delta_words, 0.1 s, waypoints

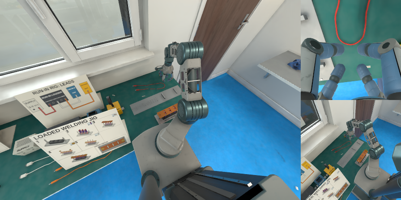R 141 681 674, 0 100 -1, 48 1 88, 39, tips 0 -29 157, 29 0 158, 0 29 158, -29 0 158. Base. Head -23 57. Camera 767, 0 84 54, 100 0 0

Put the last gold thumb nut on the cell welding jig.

R left 28 down 25 away 114 tipaway 1 ccw 10 close 1t500500501i500500500m500500500r500500500 B500500500 E501497
